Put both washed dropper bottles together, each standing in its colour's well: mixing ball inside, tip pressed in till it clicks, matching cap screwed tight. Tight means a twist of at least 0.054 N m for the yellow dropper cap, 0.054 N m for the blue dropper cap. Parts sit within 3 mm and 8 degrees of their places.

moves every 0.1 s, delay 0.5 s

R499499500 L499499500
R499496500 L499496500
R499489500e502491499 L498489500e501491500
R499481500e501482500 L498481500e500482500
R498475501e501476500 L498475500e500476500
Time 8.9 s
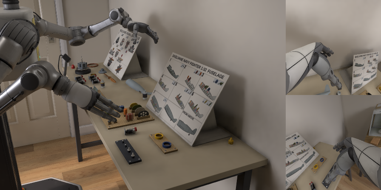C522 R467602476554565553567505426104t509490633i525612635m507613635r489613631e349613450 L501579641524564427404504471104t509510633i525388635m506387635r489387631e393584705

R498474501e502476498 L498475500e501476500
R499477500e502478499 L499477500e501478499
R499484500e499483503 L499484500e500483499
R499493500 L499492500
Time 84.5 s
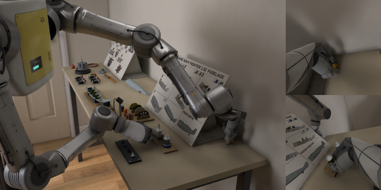C522 R511646505569550553561500421010t515531634i517565635m507549567r489547560e412633429 L581649498501600500439500421013t515471634i517429636m507453580r489457571e500557526

Lt500495498i500506498m500500499r500500499
Lt501490497i501509496m500500496r500500497
Lt501489497
Lt501489497r500500497
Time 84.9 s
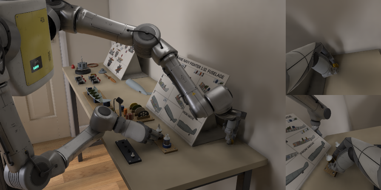C522 R511646505569550553561500421010t515531634i517565635m507549567r489547560e412633429 L581649498501600500439500421006t516466634i517435636m507453580r489457571e500557526

Lt501490497m500500497r500500497
Lt501490498m500500497r500500497
Lt501490498m500500497r500500497
L499498499t501491498i502509498m500500497r500499497
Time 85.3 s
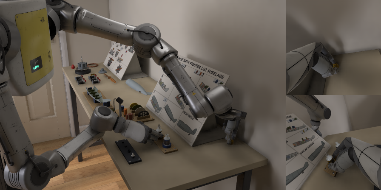C522 R511646505569550553561500421010t515531634i517565635m507549567r489547560e412633429 L581649498501600500439500421005t516466634i517437635m507453579r489457570e500557526

L498491490
L497482478500501500500t501491497m500500497r500499497
L491474469500504500500
L483471464500508500500t501491497m500500497r500499498
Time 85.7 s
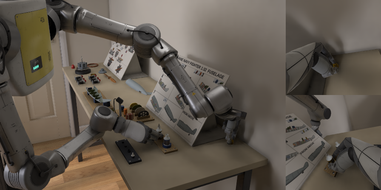C522 R511646505569550553561500421010t515531634i517565635m507549567r489547560e412633429 L581649498501600500439500421005t516465634i517437635m507452574r489457566e500557526

L470470468500510500500e508462505
L458473475500511501500
L449476486500511501500t501491498i501509497m500499499r500498499
L445480494500510501500
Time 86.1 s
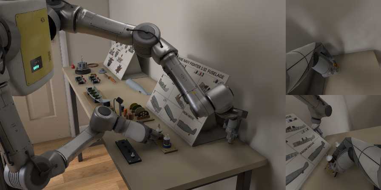C522 R511646505569550553561500421010t515531634i517565635m507549567r489547560e412633429 L581646493501600500439500421004t516465634i518437636m507452571r489456563e500556523

L444483504500510501500e503467526
Re502500500 L443485511500510502500e502470526
R500502499 L444487519500509502500e501475531
L446488524500509502500e500479532
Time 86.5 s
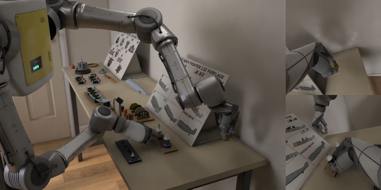C522 R511646505569550553561500421010t515531634i517565635m507549567r489547560e412633429 L570634480501600500429501430004t516465634i518437636m507452569r489455561e503541526

L449492531501510502500e498481532
L453493535501510502500
R500503500 L458496537501510502500e497499543
R500502500 L463500536500510502500e496513549
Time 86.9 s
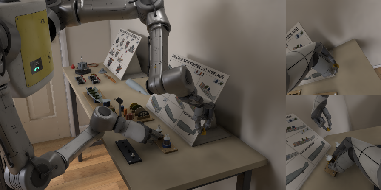C522 R511646505569550553561500421010t515531634i517565635m507549567r489547560e412634429 L549627480502600500420502440005t516465634i518437636m507451568r489453560e505527537

L471507533500511501500e495523550
L480512528500511501500e493526542
L489516517501508501500e496521525
L495517507501505501500e499514509
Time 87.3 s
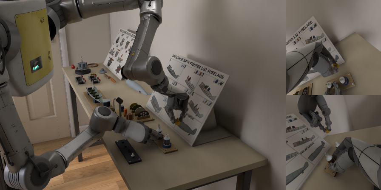C522 R511646505569550553561500421010t515531634i517565635m507549567r489547560e412633429 L526622492501600500411501454005t516465634i518437636m507451568r489453560e504518551

L498511501
L499504500
hold
hold
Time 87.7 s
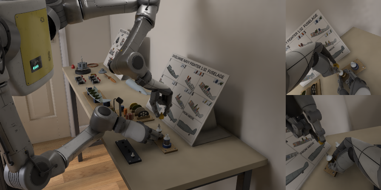C522 R511646505569550553561500421010t515531634i517566635m507549567r489547560e412633429 L514624505501600499405500468005t516465634i518437636m507451568r489453560e502525570

hold
hold
hold
hold
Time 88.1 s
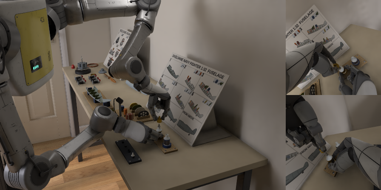C522 R511646505569550553561500421010t515532634i517565635m507549567r489547560e412633429 L512629507500600500404500472005t516465634i518437636m507451568r489453560e502529572

L500499499
hold
hold
hold
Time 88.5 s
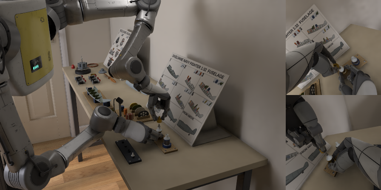C522 R511646505569550553561500421009t515532634i517566635m507549567r489547560e412633429 L512629508500600500404500472005t516465634i518437636m507451568r489453560e502529572

L499504499t503491498
L498508499499500499500t503491498i500509497e499516504
L498510499t503491498e499522507
L499509500t503491497e499520504
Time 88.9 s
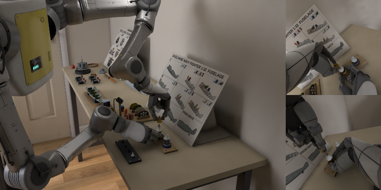C522 R511646505569550553561500421009t515532634i517566635m507549567r489547560e412633429 L513629507500600500404500472005t516465634i518437636m507451568r489453560e502529572

Rt503522493 L500507499t503491497e500512500
L499506499t503491497e500508499
L499504499t503491498
Rt503522493 L499503500500503500500t503491498
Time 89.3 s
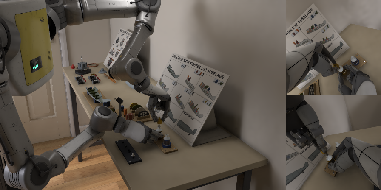C522 R511646505569550553561500421009t515532634i517565635m507549567r489547560e412633429 L512631507500600500404500472005t516465634i518437636m507451568r489453560e502532573

Rt503522493 L500502500500521500500t503491498
R500501499t503522493 L500500499500541500500t503490497e491483527
R500502500t503522493 L500500499500552500500t503491497e488476531
Rt503522493 L500500499500554500500t503490497i501508497e487475530
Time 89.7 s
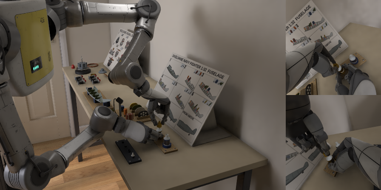C522 R511646505569550553561500421009t515532634i517566635m507549567r489547560e412633429 L512634507500600500404500472004t516465634i517437636m507451568r489453560e502538574

Rt503522493 L499500499499554500500t503491498e486480528
Rt503522493 L499500499499554501500t503490498
Rt503522493 L499500499499555501500t503490498
Rt503522493 L499500499499554501500t504490498
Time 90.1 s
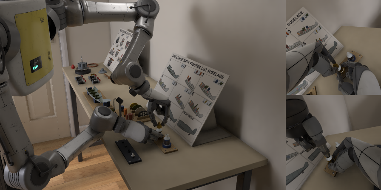C522 R511646505569550553561500421009t515532634i517566635m507549567r489547560e412633429 L513635507500600500400500501005t516465634i517437636m507451568r489453560e500535579

Rt503522493 L499500500500554501500t504490497i501507498
Rt503522493 L499500499500554501500t504490497
Rt503522493 L499500499500554501500t504489497
Rt503522493 L498500499500553502500t503490498
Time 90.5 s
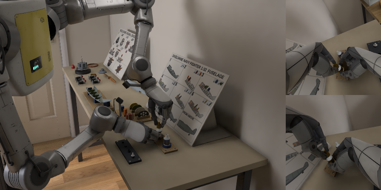C522 R511646505569550553561500421009t515532634i517566635m507549567r489547560e412633429 L513635506501600500429500571005t516466634i517438635m507451568r489453560e495526589

Rt503522493 L498500499501554502500t503490497
Rt503522493 L498500499501554501500t503491498
Rt503522493 L499500499501554501500t503491497
Rt502522493 L498500499501554501500t503491497
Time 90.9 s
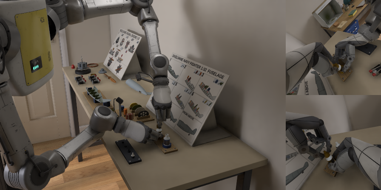C522 R511646505569550553561500421009t515532634i517566635m507549567r489547560e412633429 L512635506501600500500500600005t516466634i517437635m507451568r489453560e494527592

Rt502522493 L498500499501554500500t503491497
Rt502522493 L499500500502553500500t503490498
Rt502522493 L499500500502553500500t503490498
Rt502522493 L499500500502554500500t503490498
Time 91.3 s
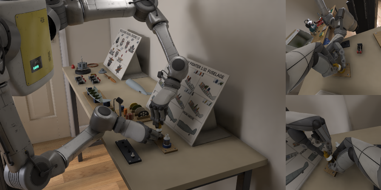C522 R511646505569550553561500421010t515531634i517565635m507549567r489547560e412633429 L512635506500600499571500571005t516465634i517437635m507451568r489453560e500531579

Rt502522493 L499500500502554500500t503490497e502490452
Rt502522493e502499500 L499500500502554499500t503491497
Rt502522493 L500500500501555499500t503490497
Rt502522493 L500500500501554500500t503491498i501509497
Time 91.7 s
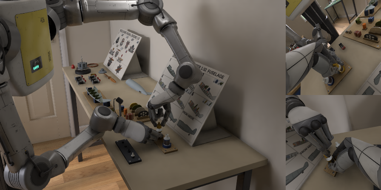C522 R511646505569550553561500421009t515531634i517565635m507549567r489547560e412633429 L511635507500600499600500501005t516465634i517437635m507451568r489453560e505532561

Rt502522493 L500499500502554500500t503491498e495480470
Rt502522493 L500500500501554499500t503491498
Rt502522493 L500500500501554499500t503491497
Rt502522493 L500500500501554500500t503490497
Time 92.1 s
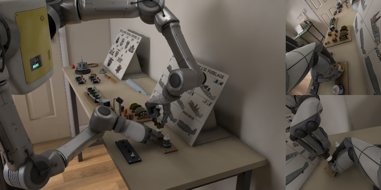C522 R511646505569550553561500421009t515531634i517565635m507549567r489547560e412632429 L511636507500600499572499431005t516465634i517437635m507451568r489453560e505528543

Rt502522493 L501500500501554500500t503491497e495482491
Rt502522493 L501500500501553499500t503491498e499489506
Rt502522493 L500500500500553499500t503491498
Rt502522493 L500500500500553500500t503491498e501492520
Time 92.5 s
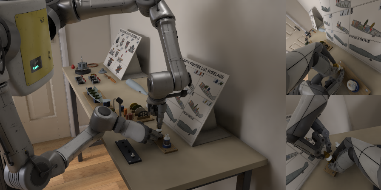C522 R511646505569550553561500421009t515532634i517565635m507549567r489547560e412633429 L512636507500600500502500400005t516465634i517437635m507451568r489453560e504520533

Rt502522493 L500500499500554500500t503490498i501508498e502493529
Rt502522493 L500501499500550499500t503490498e503499540
Rt502522493 L499500500499532499500t503490497e502502533
Rt502522493 Lt503490497i501508497
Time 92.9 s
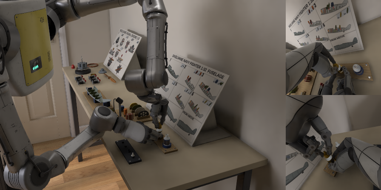C522 R511646505569550553561500421009t515532634i517565635m507549567r489547560e412633429 L512636507500600500431500428005t516465634i517437635m507451568r489453560e502512530

Rt502522493 Lt503490497
Rt502522493 Lt503491498
Rt502522493 L500500500500500500500t503493498i501506498
Rt502522493 Lt501498500i500502500
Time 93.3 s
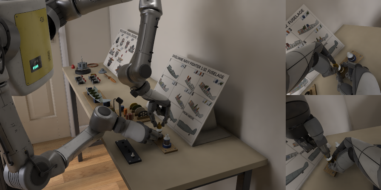C522 R511646505569550553561500421009t515532634i517565635m507549567r489547560e412633429 L512636507500600500400500496005t516465634i517437636m507451568r489453560e502509541

Rt502522493 Lt500500499i500499500
Rt502522493 Lt500501500
Rt502522493 Li500499500
Rt501522493 Lt500501500i500499500
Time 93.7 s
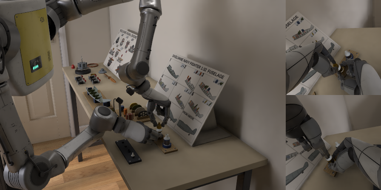C522 R511646505569550553561500421009t515532634i517565635m507549567r489547560e412633429 L512636507500600499400500506005t516465634i517437635m507451568r489453560e502509545

Rt501522493 Lt500502500i500497500
Rt501522493 Lt499505500i499493500m500501503r500502503
Rt501522493 Lt499505500m500502505r500503507
Rt501522493 Lt499503500m500501508r500503507
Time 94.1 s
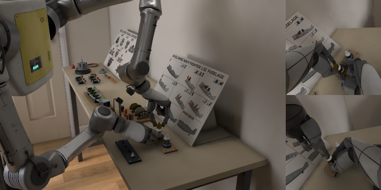C522 R511646505569550553561500421009t515532634i517565635m507549567r489547560e412633429 L512636507500600500400500506007t516467634i517436635m507451568r489453560e502509545

Rt501522493 Lt500499500m499500507r500502507
Rt501522493 Lr500501505
Rt501522493 L499500500500496500500
Rt501522493 L500500500500478500500m500500502
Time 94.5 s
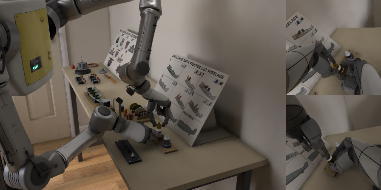C522 R511646505569550553561500421009t515532634i517565635m507549567r489547560e412633429 L512636507500600500400500506011t515469634i517433635m507452568r489453560e503509545

Rt501522493 L500500500500458500500m500500502
Rt501522493 L499500500500448500500m500500502
Rt501522493 L498500500501446500500m500500502
Rt501522493 L498500500501446501500e503522491
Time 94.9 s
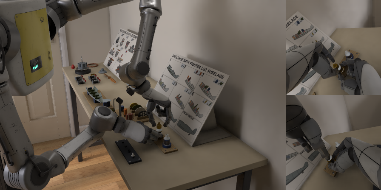C522 R511646505569550553561500421009t515532634i517565635m507549567r489547560e412633429 L512636507500600500400500506015t515471634i516428636m507453577r489457569e503509545

Rt501522493 L498500500500446501500
Rt501522493 L498500499500446500500
Rt501522493 L498500500500446500500
Rt501522493 L498500500500446500500
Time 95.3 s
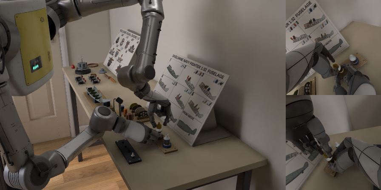C522 R511646505569550553561500421009t515532634i517565635m507549567r489547560e412633429 L513636507500600499409500458014t515470634i516428636m507453579r489457571e504515542

Rt501522493 L499500500499446500500
R500501500t501522493 L498500499499446500500
Rt501522493 L498500500499446501500
Rt501522493 L499500500499446500500e499519525
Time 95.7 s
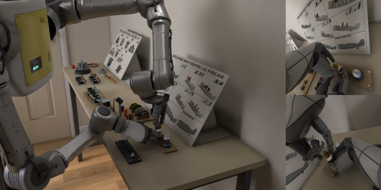C522 R511646505569550553561500421009t515532634i517565635m507549567r489547560e412633429 L512636507500600500466500406014t515470634i516428636m507453580r489457571e505524540

Rt501522493 L499500500499446500500
Rt501522493 L500500499499446500500
Rt501522493 L500500500499446500500
Rt501522493 L500500500499446500500
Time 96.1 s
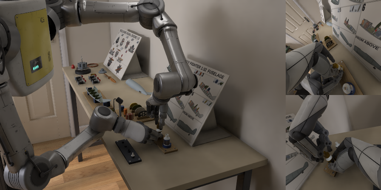C522 R511646505569550553561500421009t515532634i517565635m507549567r489547560e412633429 L512636507501600500542500409014t515470634i516428636m507453580r489457571e506535546

Rt501522493 L499500500499446500500
Rt501522493 L500500499499446500500e486502547
Rt501522493 L500500500498445500500
Rt500522493 L500499500498445499500
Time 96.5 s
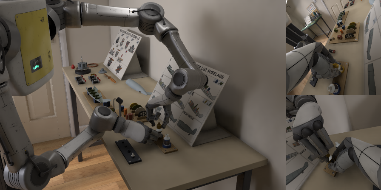C522 R511646505569550553561500421009t515532634i517565635m507549567r489547560e412633429 L511636506500600500594500465014t515470634i516428636m507453580r489457571e505542558

Rt500522493 L500499500499445499500
Rt500522493 L500499499499445499500
Rt500522493 L500500500498446499500
Rt500522493 L500499499498446499500
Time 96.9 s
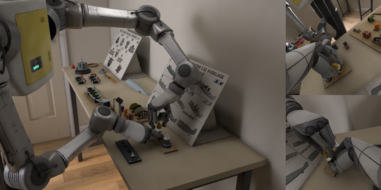C522 R511646505569550553561500421009t515532634i517565635m507549567r489547560e412633429 L512637506500600501591500541014t515470634i516428636m507453580r489457571e500544576

Rt500522493 L499498497498446499500
R501502499t500522493 L499497496498446500500e520439448
Rt500522493 L501496498499446499500e516459451
Rt500522493 L502498503500446498500e510489470
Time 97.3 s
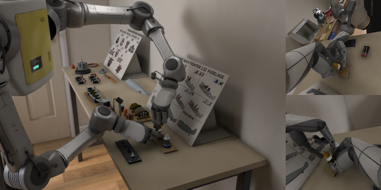C522 R511646505569550553561500421009t515532634i517565635m507549567r489547560e412633429 L512637506500600502535498594014t515470634i516428636m507453580r489457571e494541593

Rt500522493 L501501506502445498500e507517491
Rt500522493 L499501505502446499500t500498500e504541502
Rt500522493 L497502504502446500500e504550500
Rt500522493 L497501502502446499500t500498500e508543482
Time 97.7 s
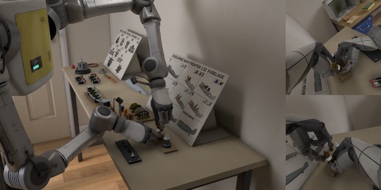C522 R511646505569550553561500421009t515532634i517565635m507549567r489547560e412633429 L512637505498600499459500591015t515471634i516428636m507453580r489457571e497521585

Rt500522493 L498500501502450499500
Rt500522493 L498499499502468499500t500501500e507515476
Rt500522493 L498499499t500501500
Rt500522493
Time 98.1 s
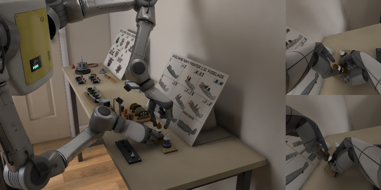C522 R511646505569550553561500421009t515532634i517565635m507549567r489547560e412633429 L513636506499600498406500535015t515471634i516428636m507453580r489457571e499525580

R500501500t500522493
Rt500522493 Lt500498500i500503500
R501502500t500522493 L499499500501500499500t501495500i501506500
Rt500522493 L499498500
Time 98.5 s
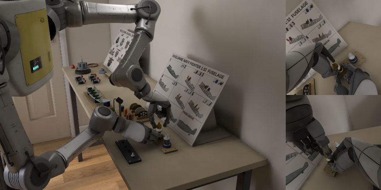C522 R511646505569550553561500421009t515531634i517565635m507549567r489547560e412633429 L513637507499600498404499473013t515470634i516428636m507453580r489457571e502538573

Rt500522493 Lt501495500i501506500
Rt500522493 Lt500501500i500506500
Rt500522493 Lt500501500i500506500
Rt500522493 L500500499500503500500t500495499i500504499
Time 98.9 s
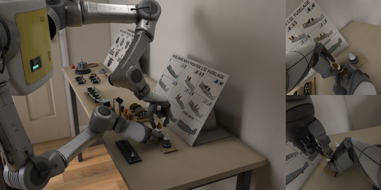C522 R511646505569550553561500421009t515532634i517565635m507549567r489547560e412633429 L512637507500600500405500469014t515471634i516428636m507453580r489457571e502538572

Rt500522493 L500500499500521500500t502485496i502509496m500500497r500499498e497492512
Rt500522493 L499500499500541500500t503478493i503515493r500500497
Rt500522493 L499499500500552500500t502479493i503517493m500500496r500500497e484491545
Rt500522493 L500499500500555500500t502481494m500500497r500500497e483486543
